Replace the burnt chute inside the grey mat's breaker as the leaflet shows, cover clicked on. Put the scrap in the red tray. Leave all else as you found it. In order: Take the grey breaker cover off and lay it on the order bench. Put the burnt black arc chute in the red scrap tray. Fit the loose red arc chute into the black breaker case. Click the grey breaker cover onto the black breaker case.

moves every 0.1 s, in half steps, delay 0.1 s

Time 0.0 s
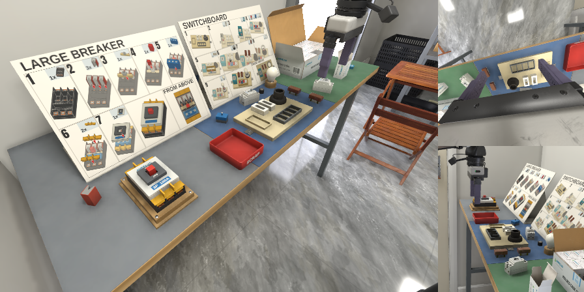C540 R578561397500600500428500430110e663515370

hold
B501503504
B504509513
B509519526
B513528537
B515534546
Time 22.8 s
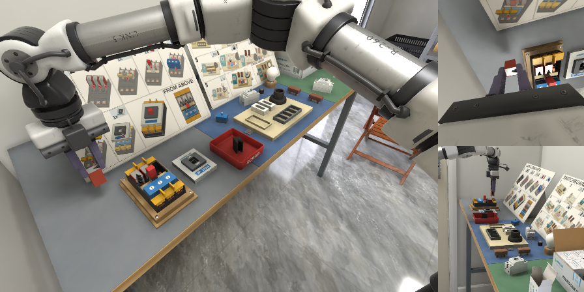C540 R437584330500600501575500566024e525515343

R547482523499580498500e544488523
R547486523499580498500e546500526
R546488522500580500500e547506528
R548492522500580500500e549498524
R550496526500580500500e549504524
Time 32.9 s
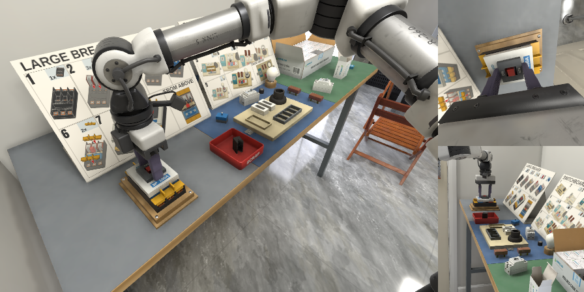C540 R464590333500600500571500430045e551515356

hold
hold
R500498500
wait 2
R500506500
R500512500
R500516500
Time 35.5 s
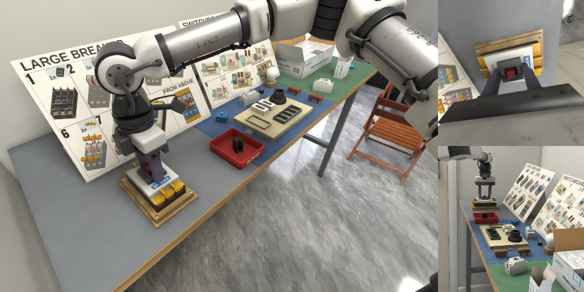C540 R465591333500600500571500430045e551515356

hold
hold
hold
hold
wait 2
R500480500
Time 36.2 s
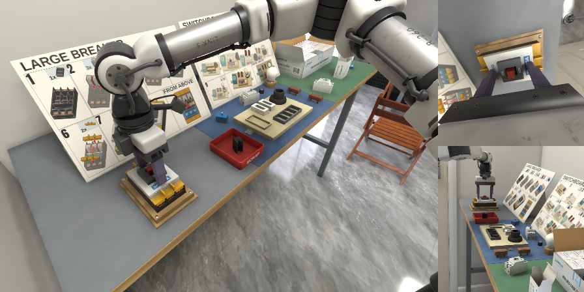C540 R465591333500600500571500430066e551515356

R500456500
R502432499
R507422496
R514416485e519478496
R525420476e520492502
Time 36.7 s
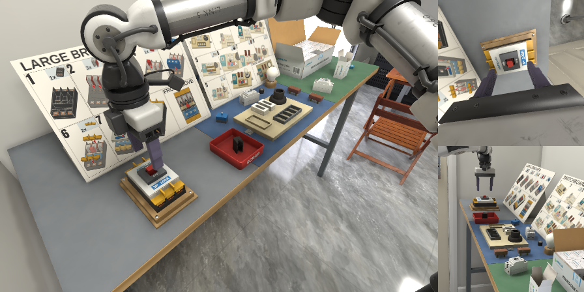C540 R465577332500600501571500430066e553509354

R529446474e521496504
R525474476
R516494484
hold
hold
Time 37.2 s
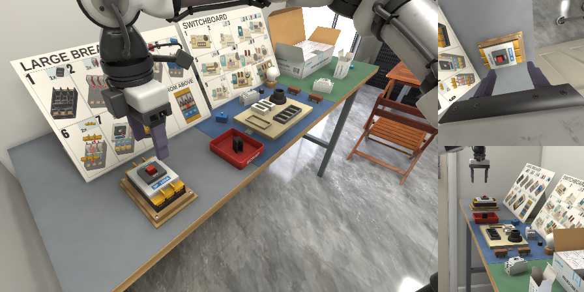C540 R471567327500600501571500430066e557507354

hold
hold
hold
hold
hold
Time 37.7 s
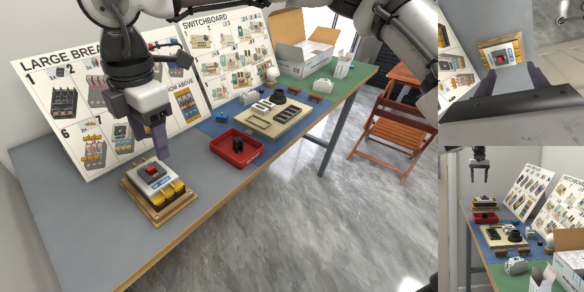C540 R471567327500600500571500430066e557507354

hold
hold
hold
hold
hold
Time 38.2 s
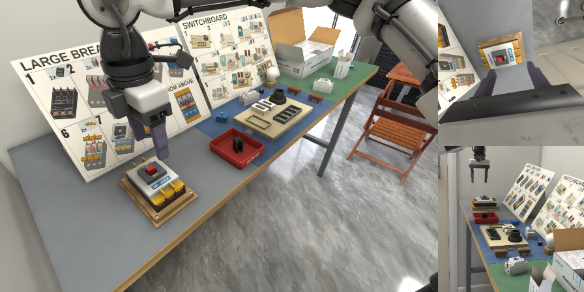C540 R471567327500600500571500430066e557507355

done
